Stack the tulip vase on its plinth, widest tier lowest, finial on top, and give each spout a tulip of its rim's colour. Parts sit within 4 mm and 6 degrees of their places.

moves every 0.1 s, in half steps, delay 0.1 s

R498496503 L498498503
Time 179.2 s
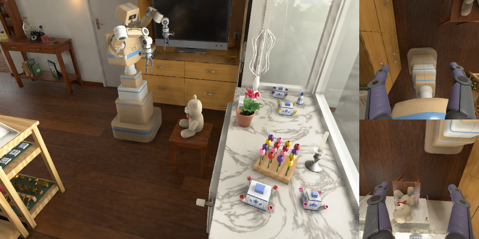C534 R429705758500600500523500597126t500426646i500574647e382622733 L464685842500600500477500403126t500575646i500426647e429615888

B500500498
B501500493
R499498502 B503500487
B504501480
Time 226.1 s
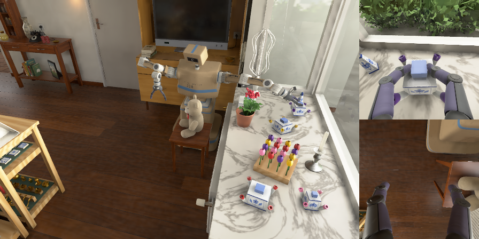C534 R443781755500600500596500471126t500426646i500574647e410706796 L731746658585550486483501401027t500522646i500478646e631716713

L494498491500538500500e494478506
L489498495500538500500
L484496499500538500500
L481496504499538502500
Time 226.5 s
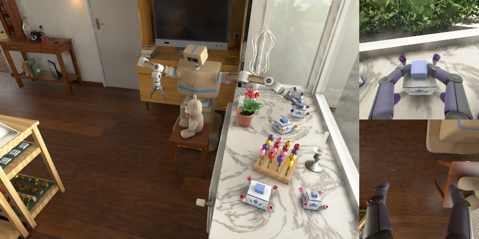C534 R443781755500600500596500471126t500426646i500574647e410706796 L730746654578550463457501410027t500522646i500478646e629711714

L477496506499538502500
L473498508498538499500
L472500510498538499500
L472500510500534500500
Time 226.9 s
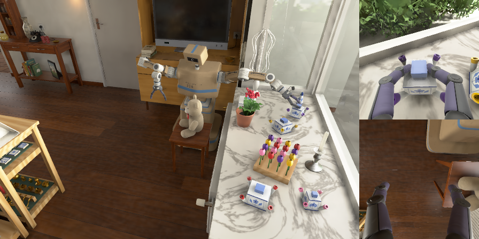C534 R443781755500600500596500471126t500426646i500574647e410706796 L726747654565550443434500425027t500522646i500478646e629706717

L476504511500528500500
L481510511500520500500
L486514507499514502500
L491508503
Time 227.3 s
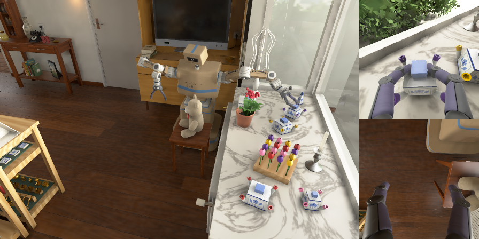C534 R443781755500600500596500471126t500426646i500574647e410706796 L720749656552550431420501440027t500522646i500478646e632704719

L495500504500504500500
hold
L499494504
hold
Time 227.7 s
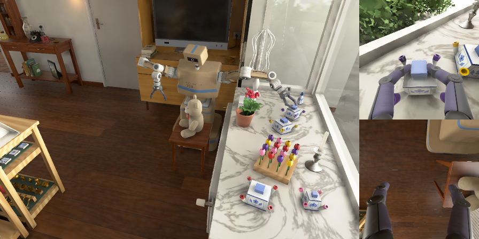C534 R443781755500600500596500471126t500426646i500574647e410706796 L719751656549550429417500444027t500522646i500478646e633704719

hold
hold
L499498502
L499502502
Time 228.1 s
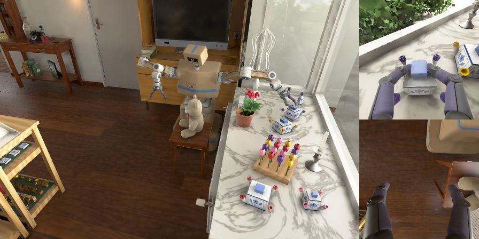C534 R443781755500600500596500471126t500426646i500574647e410706796 L719751656549550429417500444027t500522646i500478646e633704719

L498504503t500478491i500533484
L499504504e502500501
L498504503
L498506503
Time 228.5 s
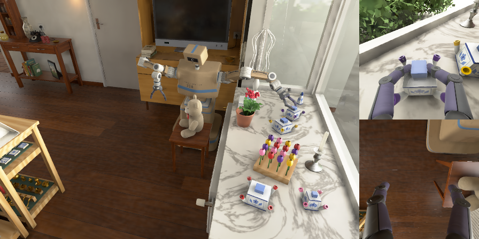C534 R443781755500600500596500471126t500426646i500574647e410706796 L719753656549550429417500444027t500522646i500478646e633705719

L499504502
L498494503
hold
L499494502
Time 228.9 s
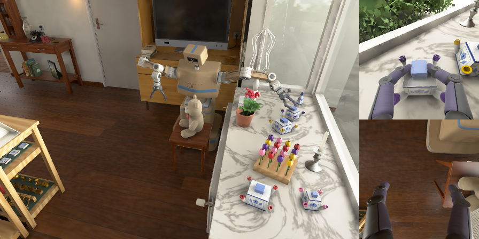C534 R443781755500600500596500471126t500426646i500574647e410706796 L719753656549550429417500444027t500522646i500478646e633705719

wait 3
Li500531485
L501496503t500489497i500516495
Lt500501500i500500501
Lt500502500i500498500
Lt500504500i500496500
Lt500506499i500493499
Lt500506500
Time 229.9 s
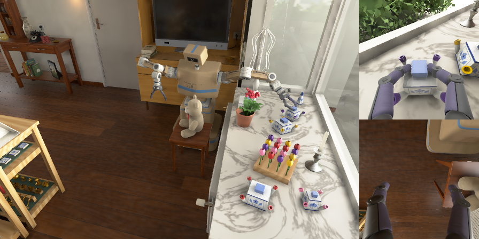C534 R443781755500600500596500471126t500426646i500574647e410706796 L719753656549550429417500444033t500526646i500476647e633705719

Lt500503500i500496500
hold
hold
L495474508t500501500i500499500
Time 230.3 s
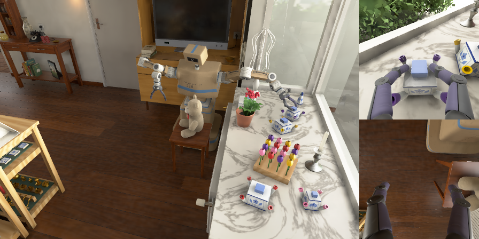C534 R443781755500600500596500471126t500426646i500574647e410706796 L719754656549550429417500444043t500530646i500470646e633705719

L490454515t500501500
L486450522500494500500
L488458526502488501500
L488462533502480501500
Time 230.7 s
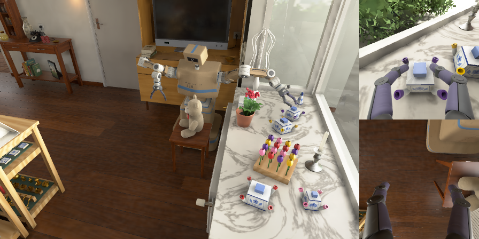C534 R443781755500600500596500471126t500426646i500574647e410706796 L717746659551550430419500441045t500531646i500470647e631701720

L489464543502472501500
L490464551503464499500
L495470552504462501500
L502474552503460499500e448498492
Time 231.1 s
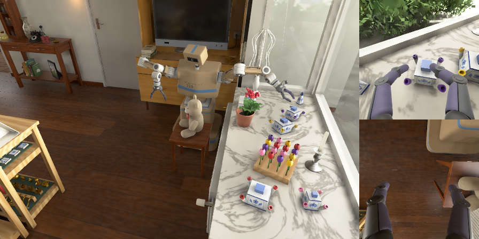C534 R443781755500600500596500471126t500426646i500574647e410706796 L716739668564551443433501426045t500531646i500469646e619697719

L509478549502460501500e462502492
L515480550500460500500e472510489
L522486550501460498500e483516486
L530490549501460498500
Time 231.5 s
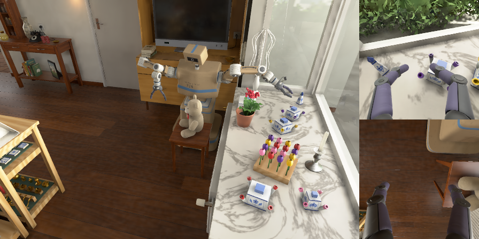C534 R443781755500600500596500471126t500426646i500574647e410706796 L718735679577552464457501410045t500531646i500469646e611697718

L534492546499462497500
L540494548498460496500
L546496547498460496500
L551500546501462496500
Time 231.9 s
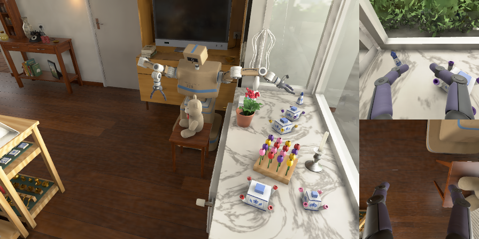C534 R443781755500600500596500471126t500426646i500574647e410706796 L726734690585550487484501401045t500531646i500469646e612701716

L557504547501462496500
L560506544499462494500
L561508545499462494500
L559510541500466493500
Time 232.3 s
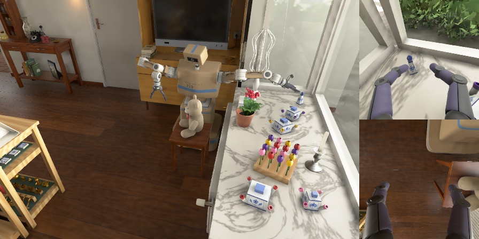C534 R443781755500600500596500471126t500426646i500574647e410706796 L739736700587548512513501401045t500531646i500469646e623707714

L555512536500470493500
L543514529499478494500
L532514521499486497500
L517506511499494497500
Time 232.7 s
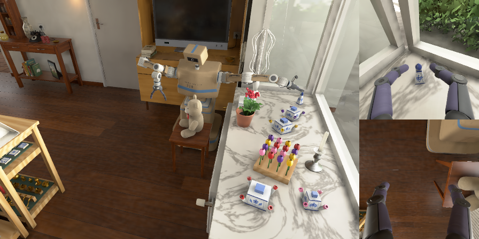C534 R443781755500600500596500471126t500426646i500574647e410706796 L750739707585545529532500405045t500531646i500469646e637714716

L506500506
L501498503500500500500
hold
hold
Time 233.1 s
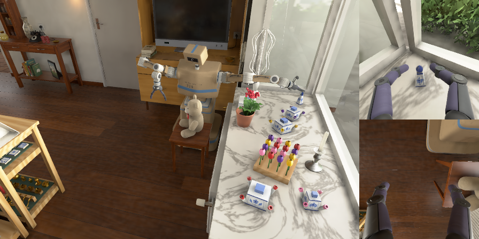C534 R443781755500600500596500471126t500426646i500574647e410706796 L751740708584544530534500406045t500531646i500469646e640715717

hold
hold
L507524507501496498500
L516552508501492498500
L521562509
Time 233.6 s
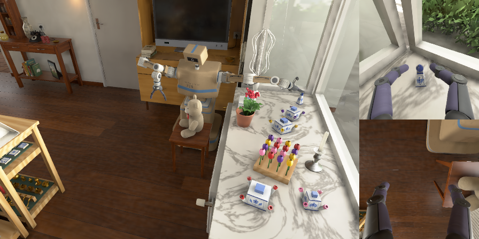C534 R443781755500600500596500471126t500426646i500574647e410706796 L752744708584544532536500407045t500531646i500469646e641717717

L519556510
L517546511
L512534508
L506518506
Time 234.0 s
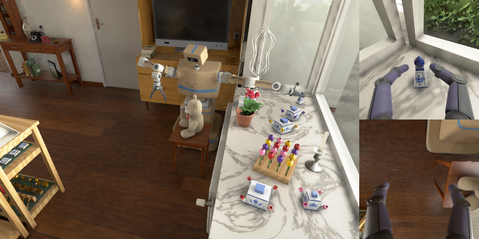C534 R443781755500600500596500471126t500426646i500574647e410706796 L757756710584543534537500407045t500531646i500469646e645725717

hold
L498496503
hold
Lt500495500i500505500
hold
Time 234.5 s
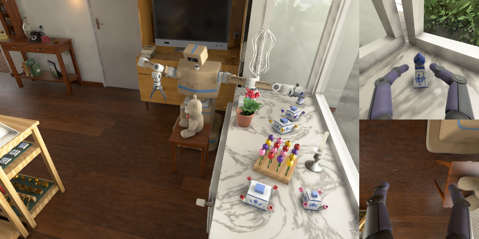C534 R443781755500600500596500471126t500426646i500574647e410706796 L757758710584543534537500407045t500531646i500469646e646727717

Li500505500
Lt500496500i500505500
Lt500496500i500505500
Lt500496500i500505500
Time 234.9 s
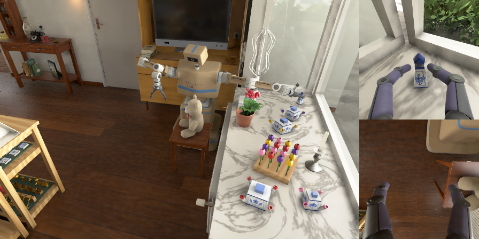C534 R443781755500600500596500471126t500426646i500574647e410706796 L757758710584544533537500407033t500525646i500475646e646726717

Lt500496500i500505500
Lt500496500i500505500
Lt500496500i500505500
Lt500496500i500505500
